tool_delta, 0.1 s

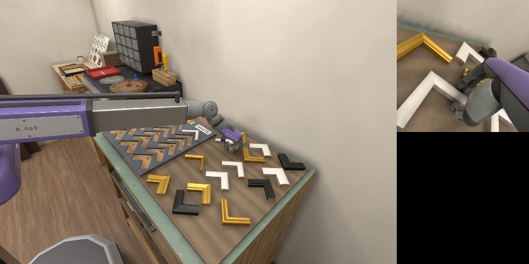R 155 563 691, 2 100 0, 99 -2 -11, 27, tips 15 26 121, 23 69 123, 6 68 123, -8 31 79, -18 32 71. Base. Camera 590, 0 57 82, 100 -1 0

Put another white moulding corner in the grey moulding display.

R500500500500500500496t501505501i499497500m499496501r500500500l500500500
